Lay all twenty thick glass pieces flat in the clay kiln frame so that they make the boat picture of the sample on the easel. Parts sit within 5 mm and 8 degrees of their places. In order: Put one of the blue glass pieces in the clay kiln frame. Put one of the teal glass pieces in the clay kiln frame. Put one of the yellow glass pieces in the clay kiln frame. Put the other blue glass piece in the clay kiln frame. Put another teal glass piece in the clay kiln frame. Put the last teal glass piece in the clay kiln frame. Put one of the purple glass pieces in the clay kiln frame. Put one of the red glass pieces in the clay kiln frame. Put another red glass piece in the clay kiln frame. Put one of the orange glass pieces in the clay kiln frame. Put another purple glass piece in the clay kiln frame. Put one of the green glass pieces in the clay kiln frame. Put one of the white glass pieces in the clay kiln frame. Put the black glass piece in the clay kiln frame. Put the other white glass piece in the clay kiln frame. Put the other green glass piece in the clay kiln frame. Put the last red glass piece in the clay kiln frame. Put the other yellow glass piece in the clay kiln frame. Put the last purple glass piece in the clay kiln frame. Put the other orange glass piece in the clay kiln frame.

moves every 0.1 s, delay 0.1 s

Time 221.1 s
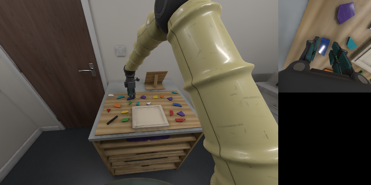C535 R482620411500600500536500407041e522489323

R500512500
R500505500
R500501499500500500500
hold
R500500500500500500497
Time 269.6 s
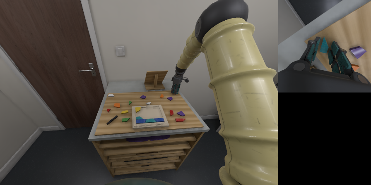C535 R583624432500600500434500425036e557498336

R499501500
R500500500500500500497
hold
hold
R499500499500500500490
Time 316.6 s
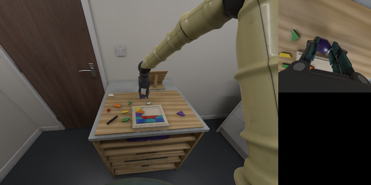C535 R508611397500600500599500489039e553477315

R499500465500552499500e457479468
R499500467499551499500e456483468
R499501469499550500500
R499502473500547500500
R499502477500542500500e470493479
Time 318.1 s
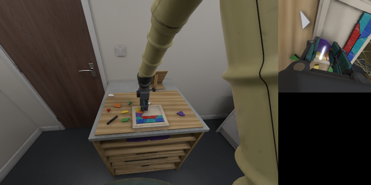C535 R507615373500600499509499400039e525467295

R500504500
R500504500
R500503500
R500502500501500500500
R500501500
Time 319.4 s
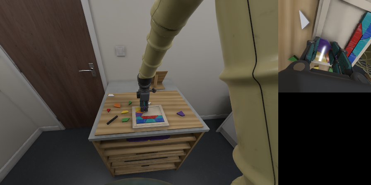C535 R507617373500600500509500400039e525468296

hold
hold
R500500500
hold
R500500499500500500510
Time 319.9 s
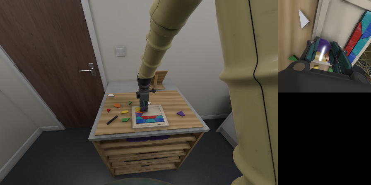C535 R506617372500600500509500400039e525468296

R500500499500500500506
hold
hold
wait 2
R499493500
R495487497500500500497
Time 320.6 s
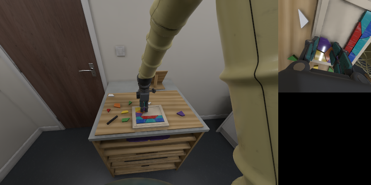C535 R506617372500600500509500400045e525467295

R482488488500499500497e505493490
R468493479500499500496e507494491
R457498473500498500500e504496493
R451501469500497500500e501498496
R453503470e500499500
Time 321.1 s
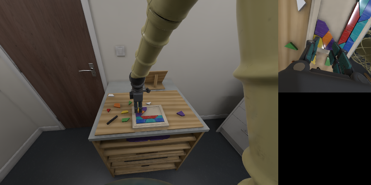C535 R491612362501600500512500401041e526465290

R460504474500498501500e498501502
R474506483e499503505
R486507491499499501500e501504507
R495505497e502503506
Re502501503
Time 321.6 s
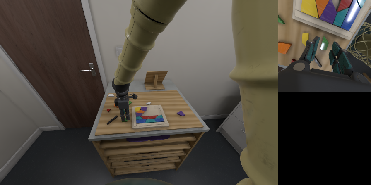C535 R476615352500600500514500401041e524466291

hold
hold
R499508500
R499516499
R500518499
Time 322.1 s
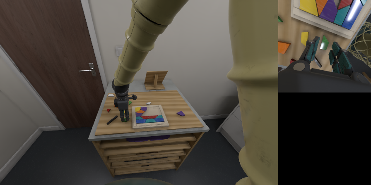C535 R475617352500600500514500401041e524466293

R500516500e494507510
R500510499e497505507
R500505500e498502502
Re499500500
hold
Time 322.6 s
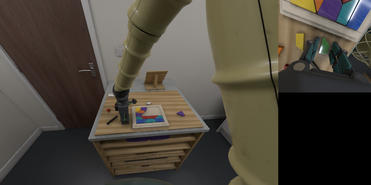C535 R475624352500600500514500401041e521469296

R500500500500500500495
hold
hold
hold
R500500500500500500482
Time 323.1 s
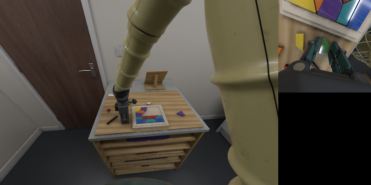C535 R475624352500600500514500401036e521469297

hold
hold
hold
hold
R500500499500500500490
hold
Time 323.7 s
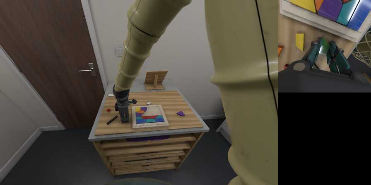C535 R475624352500600500514500401024e521469297

hold
hold
R500498500
R500496500
R500494500500498500500
R500491500500494500500
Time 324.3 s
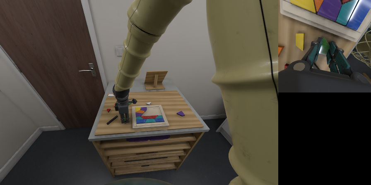C535 R475623352500600500515500401024e522469296

R500488500500484500500
R500485500500473500500e527496506
R503482501500462500500e540498512
R508481502500452500500e550501517
R515485503500448500500e558506521
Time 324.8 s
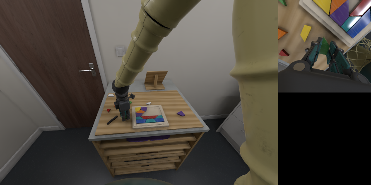C535 R476615352500600500560500420024e539467300

R521490505499447500500e561511524
R525496506499447499500e561516525
R527499506500446500500e561521524
R527500506500446500500e560524522
R527500506500447500500e558527520
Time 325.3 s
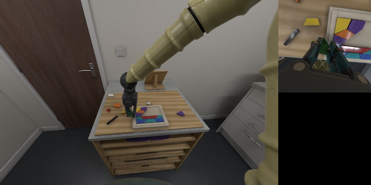C535 R488611354500600500600500500024e566474311

R526501506500447499500e555529518
R525501506500446499500e552531515
R524500505500446500500e548531512
R522501504500448500500e543530510
R518502504500454499500e534527508
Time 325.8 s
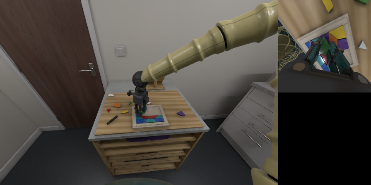C535 R502611358499600500552500586024e597490320

R514504503500461499500e527523506
R509505502500474500500
R506507501500486500500
R502505500500494499500
R500503500
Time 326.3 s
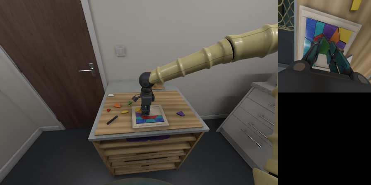C535 R509614360500600500491500600024e609501323

hold
R500501500
hold
hold
hold
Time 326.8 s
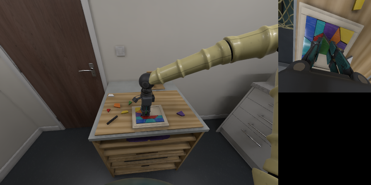C535 R509615360500600500491500600024e609501324

R500502500
R500504500
R500504500
R500503500
hold
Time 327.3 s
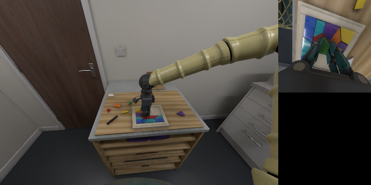C535 R510617360500600500491500600024e609502324

R499501500
R499502500
R500502500
R500500500
hold
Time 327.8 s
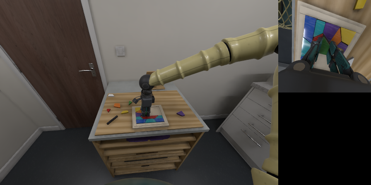C535 R510617360500600500491500600024e609502324

hold
hold
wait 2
R497499498
R494499497
hold
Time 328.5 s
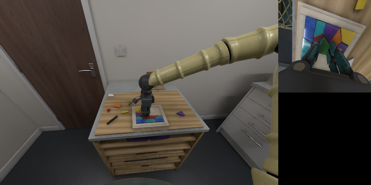C535 R508617359500600500491500600024e607501325

R498500499
hold
hold
R500500500500500500510
R500500500500500500505
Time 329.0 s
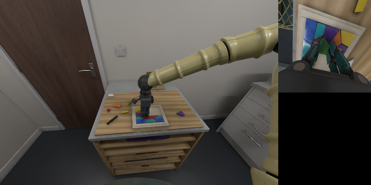C535 R508617359500600500491500600024e607501325

hold
hold
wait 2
R500493501
R501487505500499500503
R507488519500496500500
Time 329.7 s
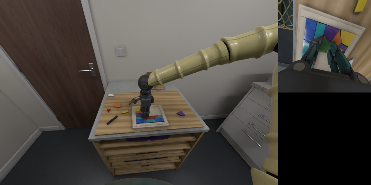C535 R508615359500600500491500600030e608500323

R513493535500492500500e512514504
R518498549500491500500e513521509
R521501555500490500503e510522512
R518503551500489500500e506520512
R515504543501490500500e503517510
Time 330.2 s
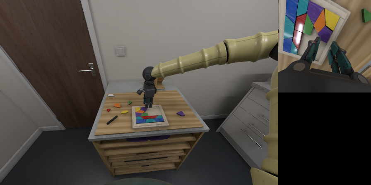C535 R517613382500600499475501597035e613511328

R510506529501493500500e501512508
R505507515e500507505
R501505506501499499500e499503503
Re499501501
hold
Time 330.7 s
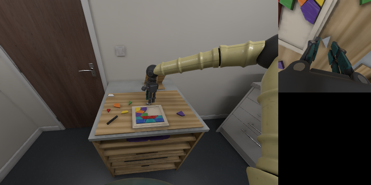C535 R521616393500600499467500594035e613515331

R500499499
hold
hold
R500503499500500500494
R500505499
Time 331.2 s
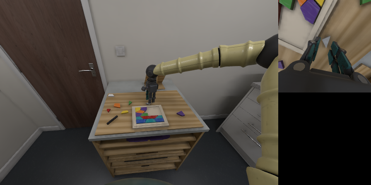C535 R521616393500600500467500594035e613514331

R500509499
R500512499500501500500
R500514499
R500514500
R500514500
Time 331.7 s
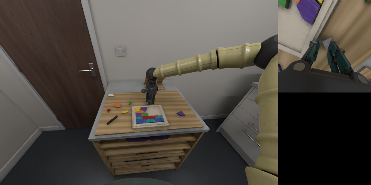C535 R521620393500600500468500595029e613516332

R500514500
hold
R500514500502500499488
hold
hold
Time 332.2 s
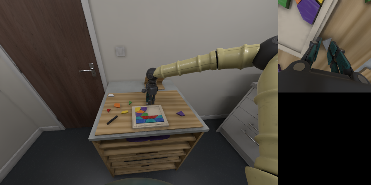C535 R521621393499600498468501595027e613517333

hold
hold
hold
R499506504
R499500504503501499507
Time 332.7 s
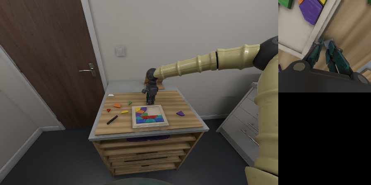C535 R521621393499600497467502594019e613517333

R500494503e500495497
R501485501502501499514e503494495
R503484501
R503489502
R502494501
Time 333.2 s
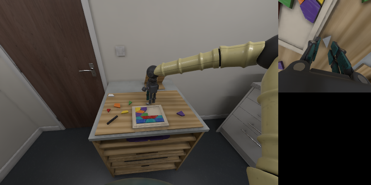C535 R522616393500600500468500595035e614515331

hold
hold
hold
R499501500
R499503500
R499505501
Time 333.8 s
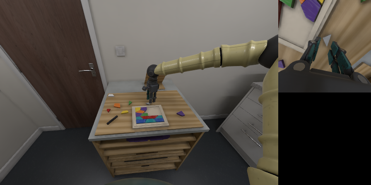C535 R522616393500600500468500595035e614514330

R499505502
R500505502
R500505501
R500506501
R500506500
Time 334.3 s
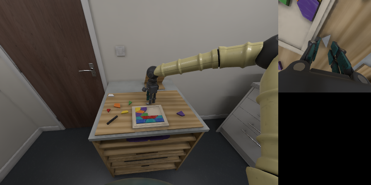C535 R522618394500600500468500595035e613515331

R499505500
R499505500
R500505500
R500505500
R500505500
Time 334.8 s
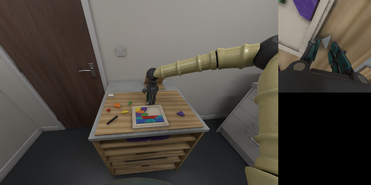C535 R522622394500600500468500595035e613516332

R499504499
R499502499
hold
R500500500
hold
R500500500500500500483
hold
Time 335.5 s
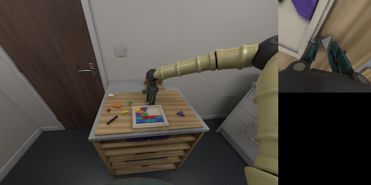C535 R522623394500600500468500595035e613517333

hold
hold
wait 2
R499494500500499500490e503501499
R499486499500496500500
R499475495500488500500
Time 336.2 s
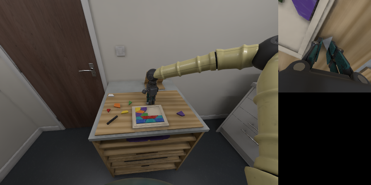C535 R522622394500600500467500595023e613517333

R497468487500480500500
R492476469500476500500e511494488
R488490453500475500500e512497490
R487500451500475500500e510499493
R489504458499476500500e506501497
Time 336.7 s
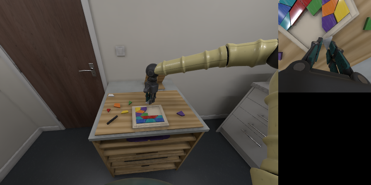C535 R518611379500600501432499574023e619513326

R493508474499484500500e503504500
R497510488499492500500
R499507496
hold
hold
